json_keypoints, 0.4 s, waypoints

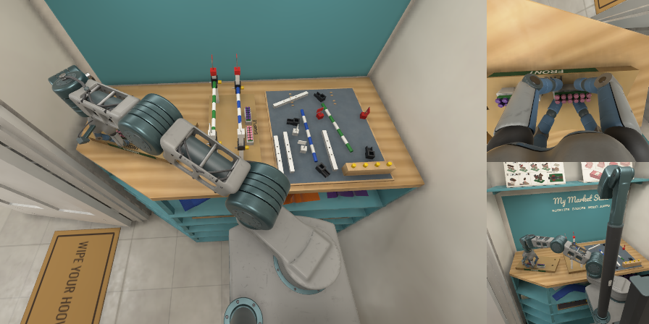R 501 569 48, 14 3 -99, 91 39 14, 35, tips 0 -26 157, 28 0 157, 0 27 157, -29 0 157. Base. Camera 7 160 674, 50 -3 -87, -5 -100 0
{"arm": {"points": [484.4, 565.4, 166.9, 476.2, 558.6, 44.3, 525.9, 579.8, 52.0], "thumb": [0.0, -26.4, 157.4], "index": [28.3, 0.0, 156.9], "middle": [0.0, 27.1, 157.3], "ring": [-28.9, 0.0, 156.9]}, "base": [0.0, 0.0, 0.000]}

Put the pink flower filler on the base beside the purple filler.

{"arm": {"points": [484.3, 565.6, 167.0, 471.8, 556.9, 43.7, 530.7, 582.0, 52.9], "thumb": [0.0, -33.9, 157.5], "index": [35.3, 0.0, 157.2], "middle": [0.0, 34.2, 157.6], "ring": [-35.8, 0.0, 157.0]}, "base": [0.1, 0.0, 0.000]}
